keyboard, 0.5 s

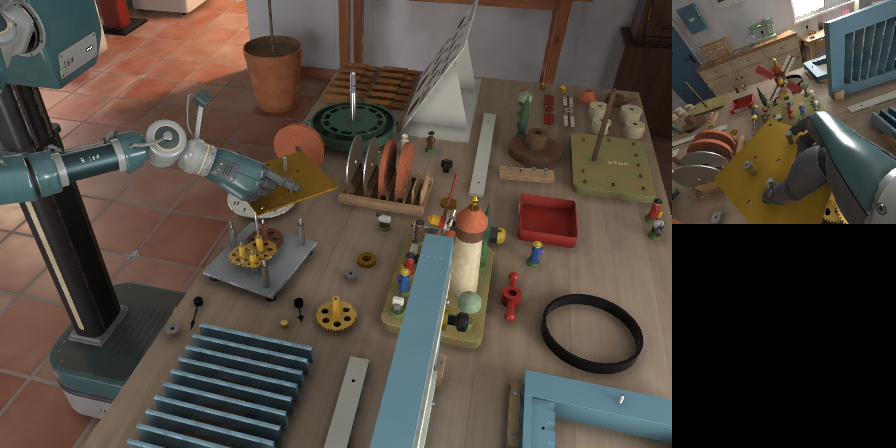R -127 630 952, 53 60 59, 74 1 -67, 58, tips 14 -2 125, 13 97 125, 6 45 63, -10 43 56, -22 42 51. Base. Camera 1622, -1 62 79, 100 2 0

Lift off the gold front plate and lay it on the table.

> d25 f5 w29 e20 x15 thumb -1 0 0
